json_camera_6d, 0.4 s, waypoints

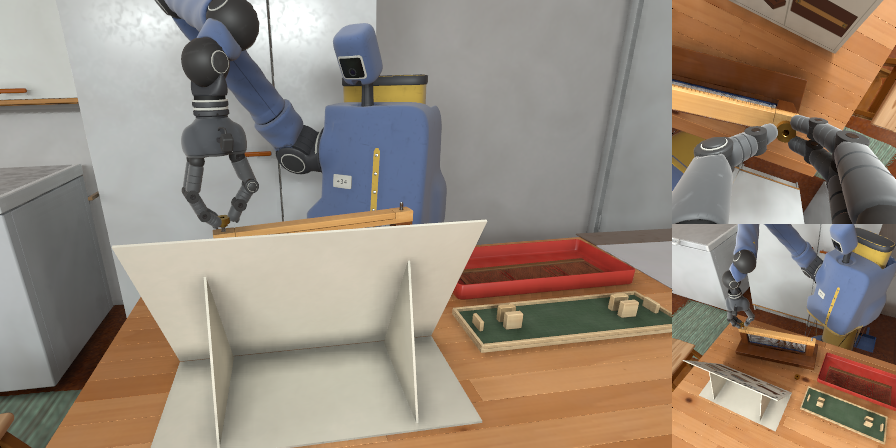R -212 -20 773, 2 94 34, -89 17 -43, 14, tips 0 -20 176, 15 18 178, -15 17 177. Base. Camera 1283, -2 -94 -33
{"arm": {"position": [-0.212, -0.020, 0.773], "rotation": [0.460, 0.294, -0.838, -0.888, 0.169, -0.428], "gripper": 0.014, "thumb": [0.000, -0.020, 0.176], "index": [0.015, 0.018, 0.178], "middle": [-0.015, 0.017, 0.177]}, "base": [0.000, 0.000, 0.000]}

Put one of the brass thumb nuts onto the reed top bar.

{"arm": {"position": [-0.212, -0.013, 0.776], "rotation": [0.460, 0.294, -0.838, -0.888, 0.169, -0.428], "gripper": 0.000, "thumb": [0.000, -0.005, 0.171], "index": [0.015, 0.004, 0.173], "middle": [-0.015, 0.006, 0.174]}, "base": [0.000, 0.000, 0.000]}
